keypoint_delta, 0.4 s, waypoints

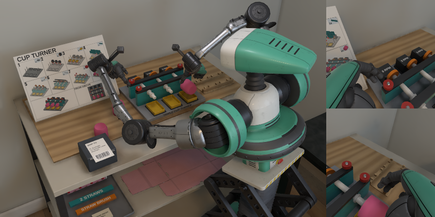R 110 914 1437, -30 90 31, 68 -2 74, 72, tips 15 3 124, 24 90 126, 7 91 125, -10 40 66, -21 39 59. L -173 894 1399, 55 83 13, 26 -2 -97, 78, tips 15 0 124, 24 -94 125, 6 -94 125, -10 -41 65, -21 -39 59. Base. Camera 1064, 0 61 80, 100 1 0

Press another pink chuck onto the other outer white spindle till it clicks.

R425484592587520416466519455t500500500i500500500m500500500r500500500l500500500 L437559459525474484551469498t500500500i500500500m500500500r500501501l500500501 B500500500
